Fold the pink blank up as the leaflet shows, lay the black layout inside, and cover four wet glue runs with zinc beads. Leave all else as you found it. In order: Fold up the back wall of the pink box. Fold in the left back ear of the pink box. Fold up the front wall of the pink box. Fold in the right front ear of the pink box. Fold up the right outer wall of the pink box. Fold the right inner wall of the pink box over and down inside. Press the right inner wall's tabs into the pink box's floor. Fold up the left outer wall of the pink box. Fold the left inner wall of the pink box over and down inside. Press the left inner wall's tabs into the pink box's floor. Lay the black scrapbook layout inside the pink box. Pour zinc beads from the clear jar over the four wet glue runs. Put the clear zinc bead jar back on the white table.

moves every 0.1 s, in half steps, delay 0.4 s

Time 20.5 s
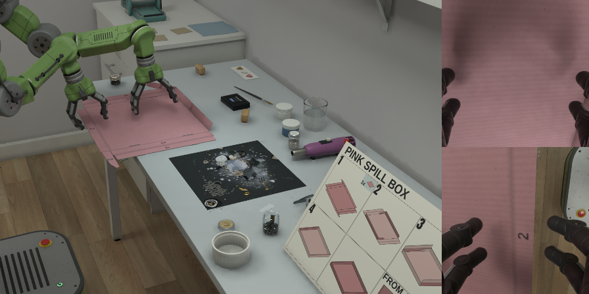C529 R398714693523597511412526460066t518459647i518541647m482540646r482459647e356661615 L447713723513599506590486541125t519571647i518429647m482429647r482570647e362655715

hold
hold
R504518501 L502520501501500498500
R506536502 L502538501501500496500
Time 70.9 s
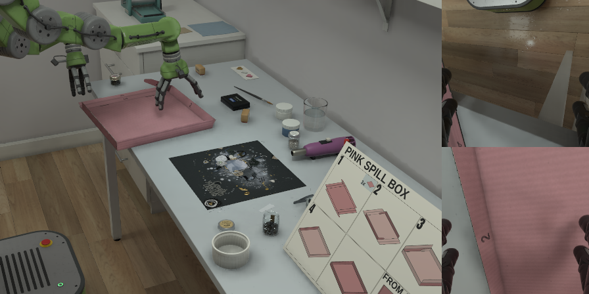C529 R467711729513599505409514460126t518426646i518574647m482574646r482426647e406633672 L370726777517590461463543583126t518574646i518426647m482426646r482574647e327663732

L497498497
R497498495500498500500
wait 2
R499514502500492500500 L499502491
R498528506502486501500 L497506484
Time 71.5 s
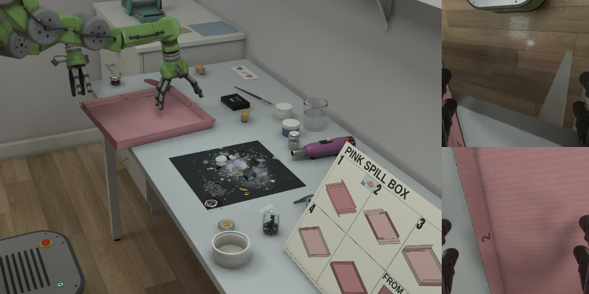C529 R467711729513599505409514460126t518426646i518574647m482574646r482426647e405633671 L370726777517590461463543583126t518574646i518426647m482426646r482574647e326663732

R496534505502486501500 L495510482
R496534501 L495510482
R493534496 L497510484
R491530495501498498500t500504500i500497500m500497500r500503500 L497512489
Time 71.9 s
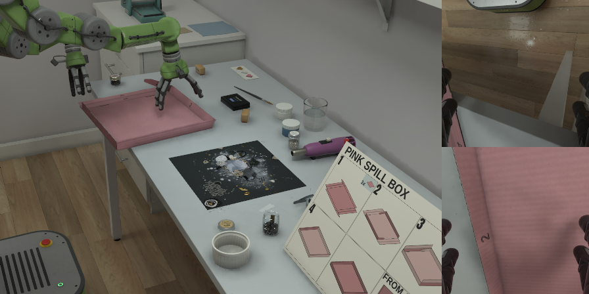C529 R466714730512599506412514455126t518426646i518574647m482574646r482426647e406633672 L370727776517590461463543583126t518574646i518426647m482426646r482574647e326663731

R490524492t500506500i500494500m500495500r500505500 L497514491
R485524489t500508500i500491501m500491501r500507500 L499516491
R487524487t500510500i500487501m500487501r500510500 L500518494
Rt500499501i500485501m500485501r500500501 L501518498
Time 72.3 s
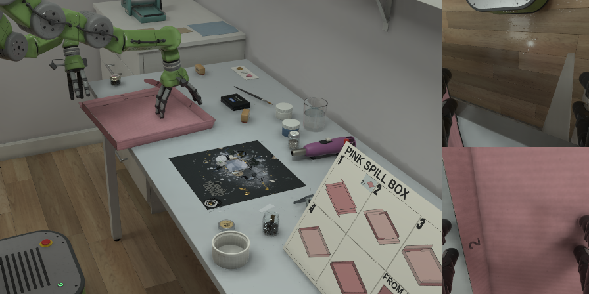C529 R466719730512599507414514452126t518427646i518575646m482575646r482427647e408632674 L369729773517590461463543583126t518574646i518426647m482426646r482574647e325664728

Ri500485501m500485501r500499501 L501518498
Ri500483502m500483502 L501518498
R499520496i500482502m500482502
Ri500482502m500482502
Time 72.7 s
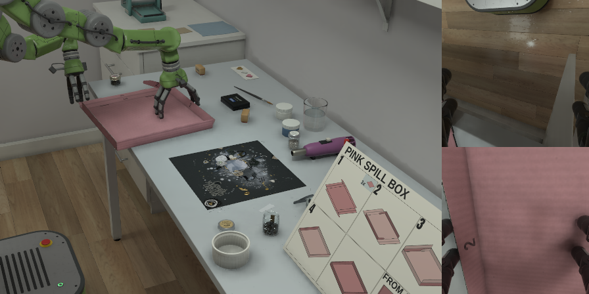C529 R465720730511599506414512451123t518431645i518570645m482570645r482431646e407632673 L369732772517590461463543583126t518574646i518426647m482426646r482574647e325665728

Rt500504501i500493503m500493503r500505502
Rt500508502i500489503m500489503r500510503 L501500498
Rt500512503i500484503m500484503r500516504 L501500496
Rt500511503i500481503m500481503r500516504 L506500489
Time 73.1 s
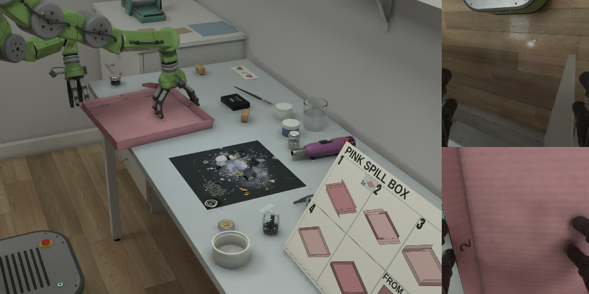C529 R464720729510599506413512451122t518426646i518563644m482563644r482426645e407632674 L369735772517590461463543583126t518574646i518426647m482426646r482574647e325665728

Rt500511503i500480503m500480503r500516504 L508498482
Rt500510502i500483502m500483502r500514503 L510496482
Rt500508501m500485501r500513502 L509492486
Rt500507500i500486500r500512501 L508486488
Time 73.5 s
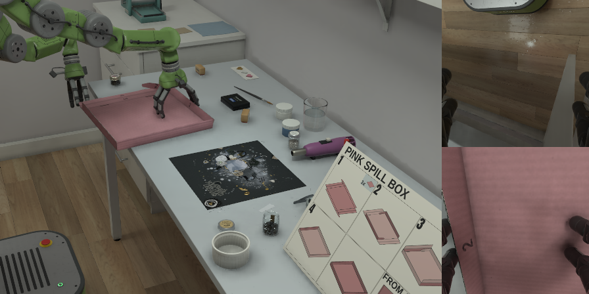C529 R464720730510599506413512451113t518431647i518560645m482560645r482431647e408632674 L369736772517590461463543583126t518574646i518426647m482426646r482574647e325665728

Rt500507500i500485500m500486500r500511500 L508480488
Rt500508500i500483500m500488500r500512500 L509476486m500496499
Rt500510500i500487500m500486500r500514500 L510472482i500499499m500494498
Rt500511499i500491499m500483499r500515499 L509470480m500492498
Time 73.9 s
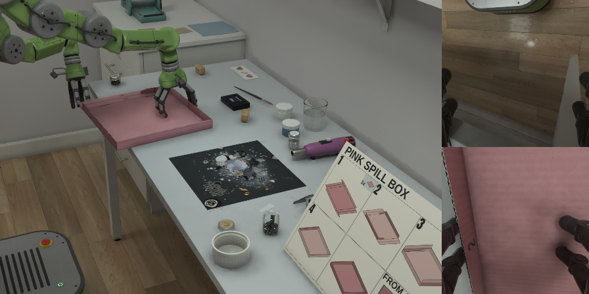C529 R464720730511599506413512452098t518439649i518553647m482549647r482440649e407632673 L371734769517591461463542583126t518574646i518426647m482429647r482574647e324666726

Rt500512499i500493499m500482499r500516499 L511468480i500498499m500491497
Ri500495499 L511464480501500503500i500498499m500491497
Rt500512500i500492499m500488500r500515499 L513460479503500503500i500499500m500491496
Rt500509500i500496500m500499501r500510500 L514456475511500506500m500490496
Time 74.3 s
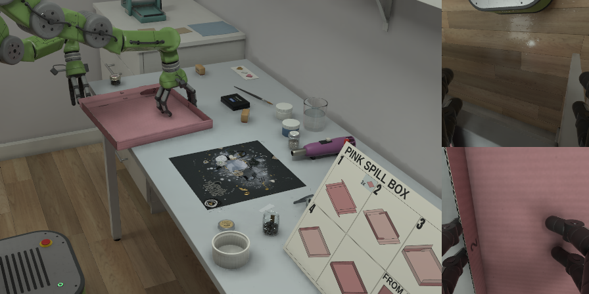C529 R465720730511599507414513451076t518443647i518535646m482546646r482444648e407632673 L372729766517591461463542583126t518574646i518427647m482431648r482574647e323665723

Rt500505500i500500501m500505502r500505500 L517454472517500507500m500490496
Rt500501500i500505501m500506502r500499500 L523454469522500509500m500490496
Ri500506501m500506502r500498500 L526462473524500510500m500492496
Rt501500500i500507501r500497500 L526476477520500509500
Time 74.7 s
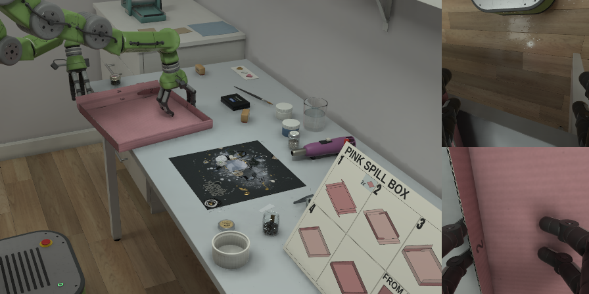C529 R465721730512599507414514451063t518451647i518530645m482531645r482454647e407633673 L374722763516592464463540584126t518574646i518425646m482429648r482574647e322664720

Rm500505502 L529488482515500507500m500494496
Rt500499500i500508502 L526500485
Rm500506502 L519508487504500501500m500496497
Rr500499500 L512514489m500496498
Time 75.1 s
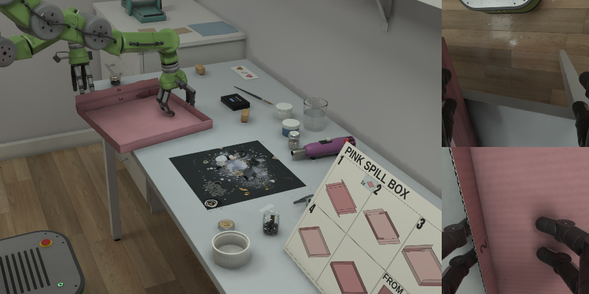C529 R465721730512599507414514451062t518451647i518529645m482531645r482453647e407633673 L379714757508598481461521590126t518574646i518425647m482424646r482574647e320664716

Rt500503500i500517502m500515502r500502500 L507516492m500498499
L502518492m500497499
Rm500515502 L500514494
L502494492m500496499
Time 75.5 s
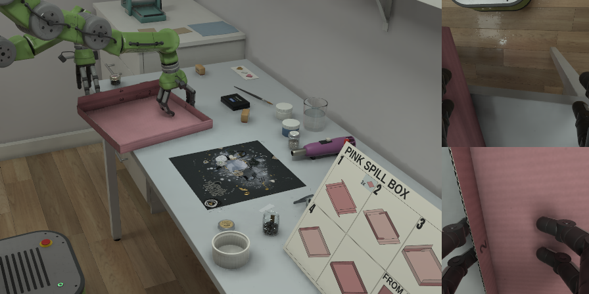C529 R465721730512599507414514451063t519450647i518529645m482531645r482452647e407633673 L383715755506599485460516590126t518574646i518425647m482423645r482574647e321664716

Rt500499500i500515501m500514501r500499500 L504470493t500497500i500503500m500503500r500497500
R501500498500500500500t500499500i500516501m500515501 L501500498500500500500t500494500i500506500m500505500r500495500
Ri500518501m500517501 Li500505500m500505500
R499502497i500515500m500514500 Lt500496500i500504500m500504500r500496500
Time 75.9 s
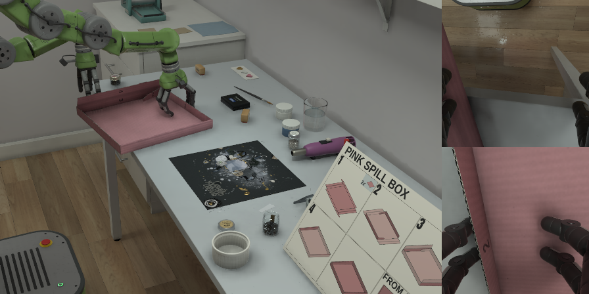C529 R465720730512599507414514451067t519453647i518536645m482536645r482453647e407633673 L383717755507599484460517590126t518574646i518425647m482426646r482574647e320665716

Ri500510500m500509500 Lt500497500i500504500r500496500
Lt500497500
Ri500505500m500504500 Lt500498501i500505501m500505501r500495501
Ri500503500m500502500 Lt500490502i500517503m500518502r500484503
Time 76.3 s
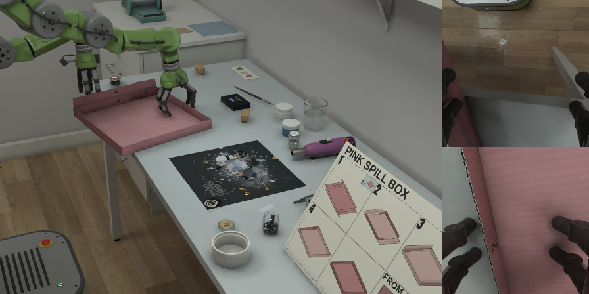C529 R466720730512599507414514451080t519452647i518548647m482549646r482453647e407632673 L384717754507599484460517590121t518568646i518431647m482433647r482569647e320665716

Ri500501500m500500501 Lt500481503i500529503m500529502r500471503
Rm500499500 Li500525501m500523501r500475501
R494512494i500499500m500498500 L503486499t500508498i500487497m500482497r500513497
R487522489501502498500i500498500m500497500 L508456501502500501500m500469495
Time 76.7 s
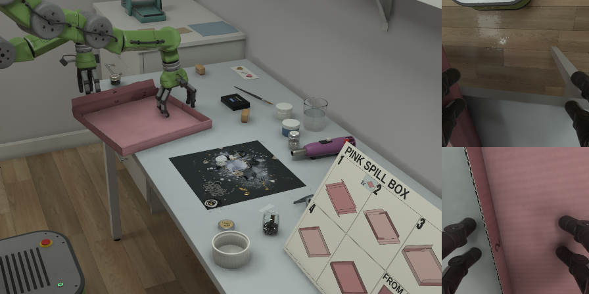C529 R466719730512599507414514451085t519452647i518553647m482554646r482453647e407632673 L384717754507599484460517590113t518565647i518436647m482438648r482564648e320665716

R483528486i500498500m500496500 L513442500502494501500t500505497i500486497m500475495r500513497
R487528489i500498501m500496501 L515460499498486499500m500489495
L520482502493484496500t500490500i500502499m500501499r500499499
L529494516491490495500t500490500i500505500m500512502r500496500
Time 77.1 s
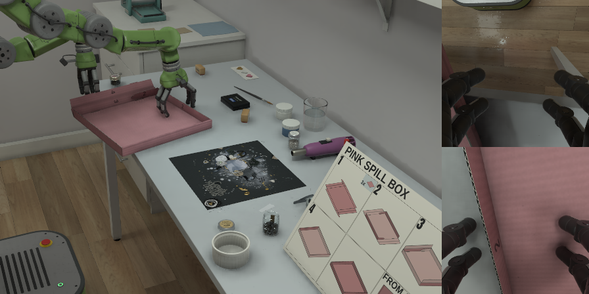C529 R465720730512599507414514451084t519452647i518552646m482552646r482453647e407633673 L384715754507599485460517590089t518556649i518451649m482452649r482550650e321664716

L532498525491496495500t500489500i500510500m500517502r500491500
L534498530491500495500t500494500i500512500m500515501r500489500
Ri500503502m500501502 L533498529491500495500t500497500i500511500m500512500r500489500
Ri500504502 L533498529491500495500t500499500i500512500m500512500r500489500
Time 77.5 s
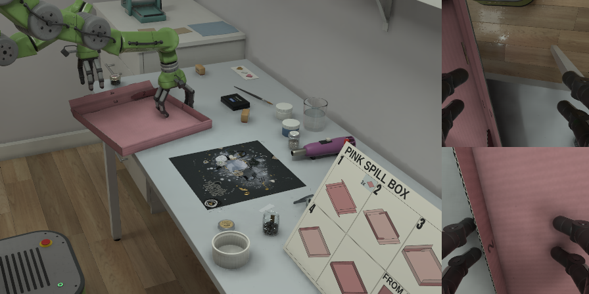C529 R464720729511599506413513452078t519452647i518546646m482547646r482453647e407633673 L387707755510598483453520586094t518554647i518443647m482436645r482557647e324663719

L531500527493500496500t500497500i500512500m500512500r500489500
L526500525493500496500t500495500i500512500m500512500r500489500
L523502520493500496500t500492500i500512500m500512500r500488500
L524506516493500496500t500490500i500512500m500512500r500488500
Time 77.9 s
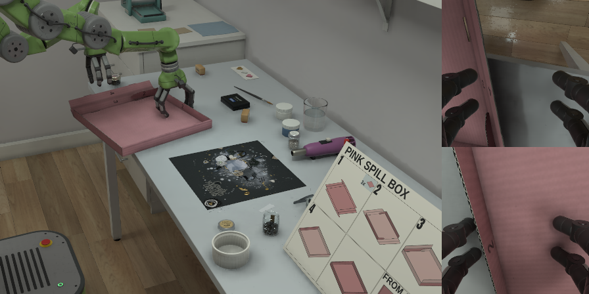C529 R464720729511599506413513452079t519452647i518547646m482548646r482453647e407633673 L395707762514596476453528584072t518546647i518457647m482455646r482544647e332662726

Ri500504501 L519514512493500496500t500488500i500512500m500512500r500487500
L508528507495498496500t500488500i500506500m500510500r500494500
L502536501497498497500t500488500i500505500m500505500r500494500
L501536496499500497500t500497499i500505499m500504499r500495499
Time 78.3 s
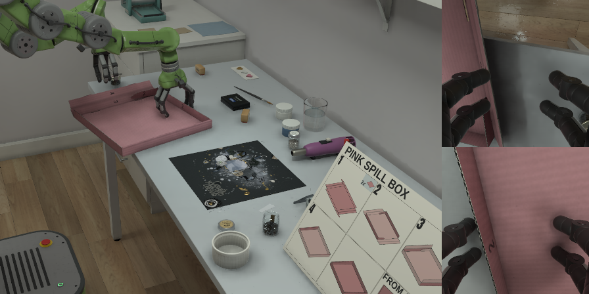C529 R464720729511599506413512452079t519452647i518547647m482548647r482453647e407633673 L400707766516594471454533583053t518539647i518469647m482468647r482533647e337661732

L504526495t500489496i500519493m500518494r500479493
Ri500505501 L504514495t500496500i500501500m500501500r500498500
Lt500490498i500510496m500510497r500489496
Lt500501502i500491503m500492503r500509503
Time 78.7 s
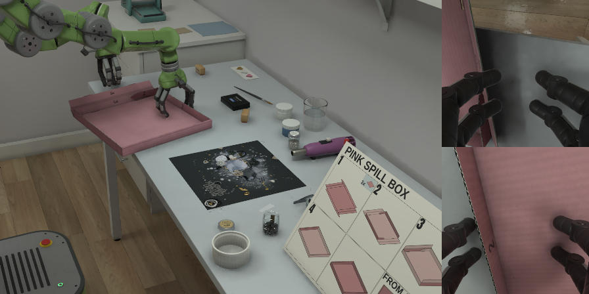C529 R464720729511599506413512451079t519452647i518547647m482548647r482453647e407633673 L402713767518593467455537581030t518524647i518478647m482478647r482523647e337662733

Lt500502501
hold
hold
L502500501
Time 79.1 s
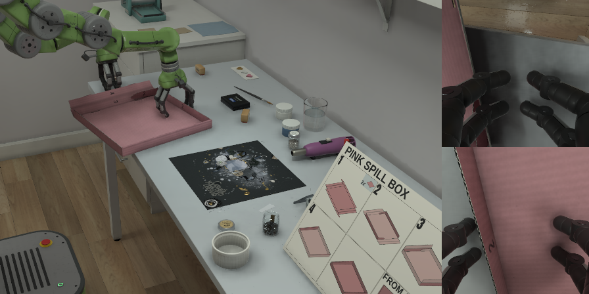C529 R464720729511599506413512451079t519452647i518547647m482548647r482453647e407633673 L402716766518593467455537581012t518517645i518488644m482487644r482512644e337662732

hold
Ri500506501
hold
hold
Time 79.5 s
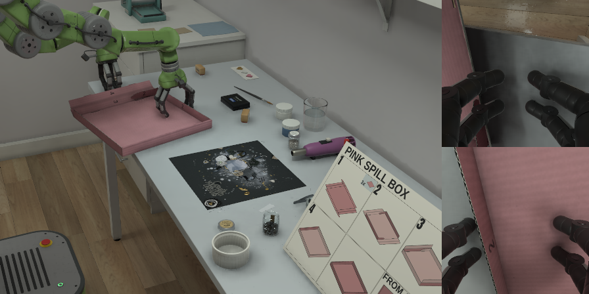C529 R464720729511599506413512451079t519452647i518547647m482548647r482453647e407633673 L402716766518593468455537581023t518520646i518480646m482480647r482520647e337662732

Rt500505500i500497500m500495501r500505500 L505508497500486500500
Ri500496500m500495500 L508516494500472500500
Ri500495500 L508514490500478500500
R496526494t500502500i500495501m500495501r500504500 L508504488
Rt500506499i500490500m500490500r500509499 L510496489
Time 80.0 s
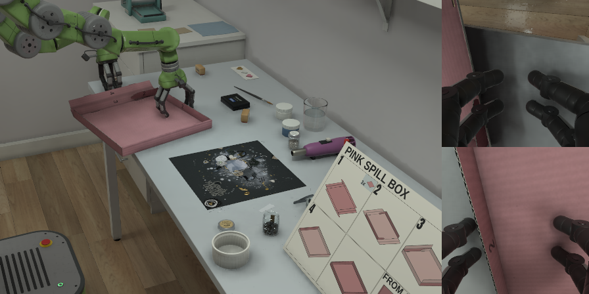C529 R464720729511599506413512451078t519453647i518547647m482548647r482453647e407633673 L403717766520593468452537579024t518520646i518480646m482480647r482520647e336662732

Rt500510500i500485500m500485500r500513499 L513492487
L515490486i500498501
Rt500510499i500486500m500485500r500511499 L518490485i500497501m500497501
Ri500493500m500492500r500507499 L519490481
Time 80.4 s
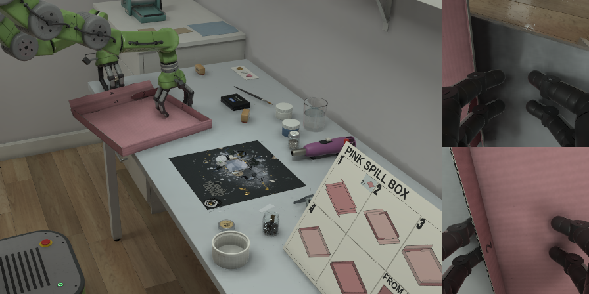C529 R464720729511599506413512451073t519456647i518544646m482545646r482460647e407633673 L404717765523593470445538574022t518520646i518482646m482482646r482520647e335663730

Rt500505500i500499501m500498501r500503500 L519490479i500497501
Rt500503500i500501501m500501501r500501500 L521494480m500497500
Rt500502500i500503501m500503501r500499500 L523496480m500498500
Rt500502500i500504502m500504502 L523496482
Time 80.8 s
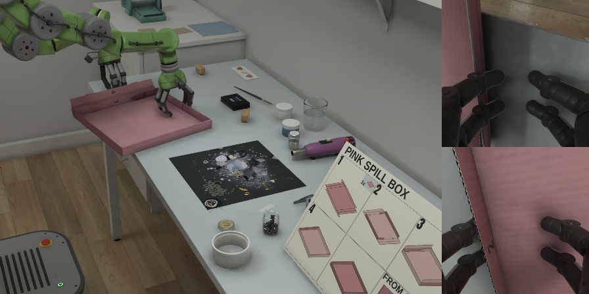C529 R464721729512599507413513452057t519460646i518533645m482534645r482465646e406634673 L407715762523593470445538574023t518520646i518480646m482480647r482520647e336663730

Rt500501500i500505502m500505502r500499500 L520496483
Rr500499500 L516496484
Rm500505502r500498500 L514496483
Rt500501500i500505502 L514500483i500499500
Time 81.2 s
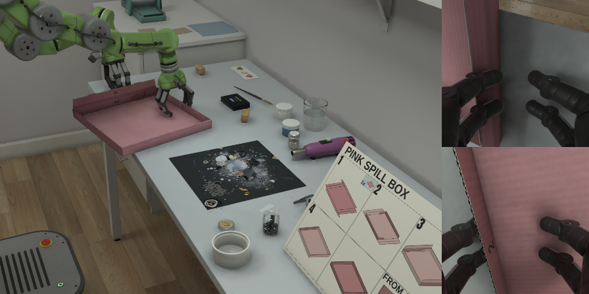C529 R464721729512599507413514452057t519460647i518533645m482533645r482464646e406634672 L412713758523593470445538574025t518520646i518479647m482479647r482520647e338663729

Rm500506502 L514504483
Ri500506502 L511506485
Rt500501500 L509510486
L509514486i500494502m500494502
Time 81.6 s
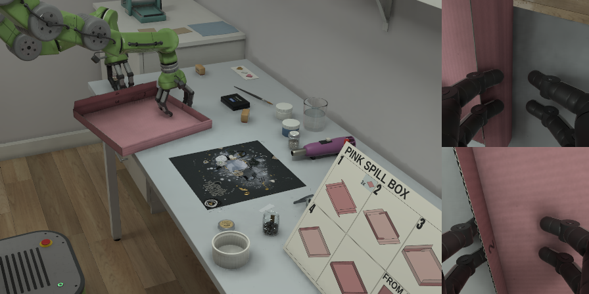C529 R464721729512599507413514452058t519459647i518533645m482533645r482462646e406634672 L415713755523593470445538574024t518520646i518480647m482480646r482520647e339663729

L508516488i500493502
Rt500501500 L505518491m500493503
L504520495i500491503m500491504
Li500490504
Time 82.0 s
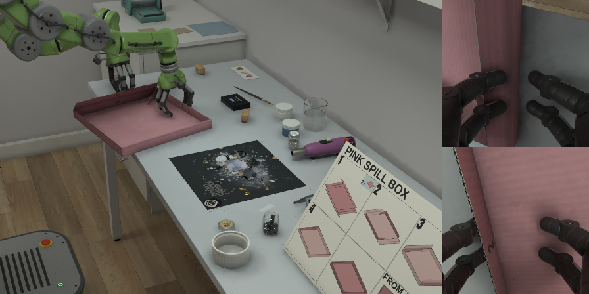C529 R464721729512599507414514452058t519459647i518533645m482533645r482462646e406634672 L416714753523593470445538574020t518520646i518484645m482483645r482520647e339663728

Li500490504m500491504
L502512494m500491503
R494522492 Li500492503
Lm500493502
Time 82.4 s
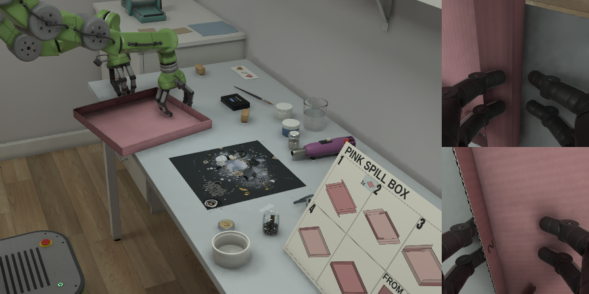C529 R464721729512599507414514452058t519459647i518532645m482533645r482462646e406634673 L417715753523592470445538574023t518520646i518481646m482481646r482520647e339663728

Lm500498501
Lm500504499
Li500496501m500506498
hold
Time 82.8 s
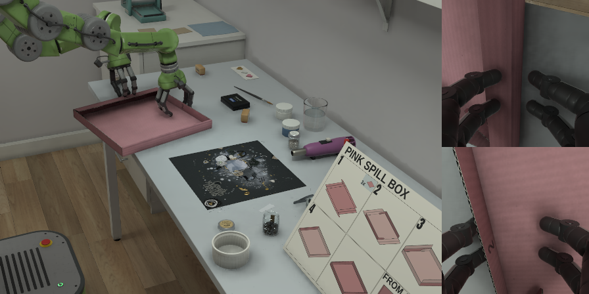C529 R464721729512599507413514452058t519459647i518533645m482533645r482462646e406634672 L417716753523592470445538574026t518520646i518478647m482474649r482520647e340663728

Lm500504498
Li500497501m500504499
Li500498501m500504499
Lm500504499
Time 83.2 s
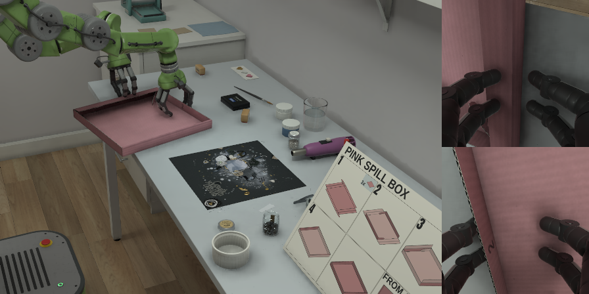C529 R464721729512599507413514452058t519459647i518533645m482533645r482462646e406634672 L417716753523592470445538574027t518520646i518477647m482477647r482520647e340663728

Li500499501
hold
Li500500501
hold
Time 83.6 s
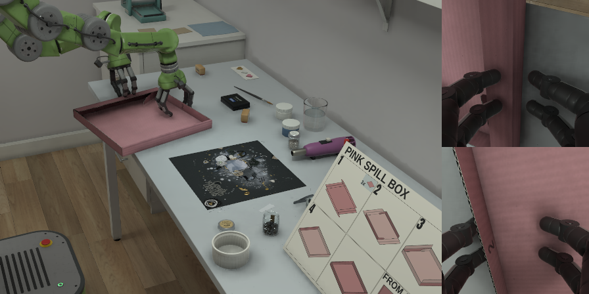C529 R464721729512599507413514452058t519459647i518533645m482533645r482462646e406634672 L417716752523592470445538574027t518520646i518477647m482479647r482520647e339663728

Li500500501
Li500501500m500502500
hold
Lm500501500
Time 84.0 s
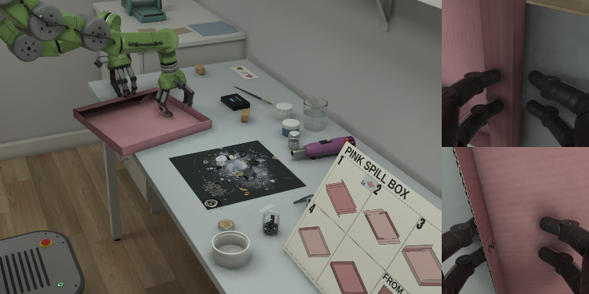C529 R464721729512599507413514452058t519459647i518533645m482533645r482462646e406634672 L417716752523592470445538574026t518520646i518478647m482480646r482520647e339663728

Li500502500
hold
Lm500500501
hold
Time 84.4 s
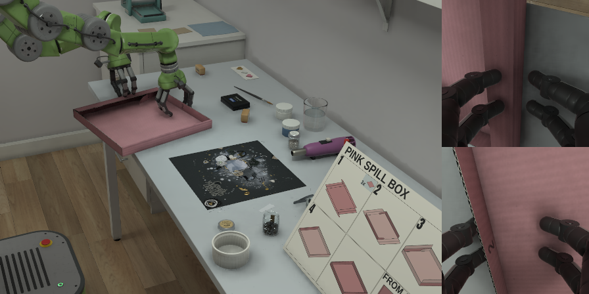C529 R464721729512599507413514452058t519459647i518533645m482533645r482462646e406634672 L417716752523592470445538574026t518520646i518478647m482481646r482520647e339663728

Li500503500
L497508501
L495508503m500499501
L494508504i500504499
L494506506
